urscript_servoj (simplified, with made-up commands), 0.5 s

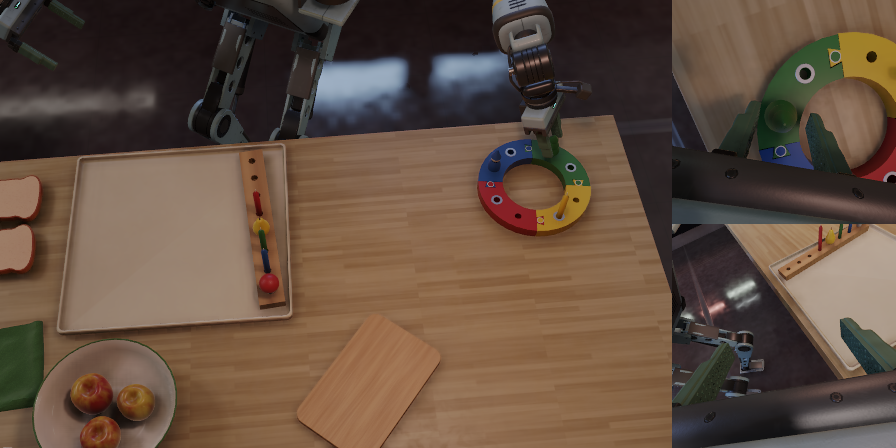R joints 86 48 -24 114 -62 89 -37, 440 -169 243, -11 82 -56, 99 15 2, 110. L joints 125 132 -95 102 -110 75 61, 130 775 59, 1 37 -93, 100 -3 0, 48. Torso joints 305. Base. Camera 1291 867 1464, -48 -25 -84, -43 90 -2
right: servoj([1.5074, 0.8323, -0.4150, 1.9811, -1.0778, 1.5541, -0.6445])
right: rq_move(0)
left: servoj([2.1735, 2.3119, -1.6535, 1.7827, -1.9262, 1.3085, 1.0629])
left: rq_move(143)
set_torso([0.305])
set_base([0.000, 0.000, 0.0000])

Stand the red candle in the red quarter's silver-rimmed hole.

left: servoj([2.1280, 2.2665, -1.4373, 1.9708, -1.8560, 1.4840, 1.0949])
